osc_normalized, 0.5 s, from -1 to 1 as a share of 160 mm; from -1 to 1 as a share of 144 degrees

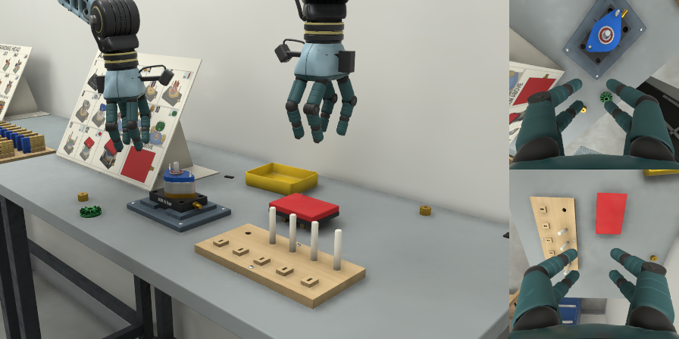R 424 -262 1069, 0 0 -100, 100 5 0, 44, tips 18 -30 131, 19 30 131, -19 31 131, -19 -31 131. L 291 78 1015, 5 -4 -100, -75 -67 -1, 32, tips 18 24 131, 19 -24 131, -19 -24 131, -19 24 131. Base. Camera -238 -785 1258, 67 68 -29, 71 -70 -1

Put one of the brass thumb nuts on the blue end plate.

[-0.002, 0.007, 0.002, 0.000, 0.000, 0.000, 0.21, 0.000, 0.000, 0.000, 0.000, 0.000, 0.000, 0.000, 0.000, 0.000, 0.000, 0.000, 0.000, -0.311, 0.581, -0.238, 0.010, 0.011, 0.016, 0.42, 0.000, 0.000, 0.000, 0.000, 0.000, 0.000, 0.000, 0.000, 0.000, 0.000, 0.000, 0.000, 0.000, 0.000, 0.000]
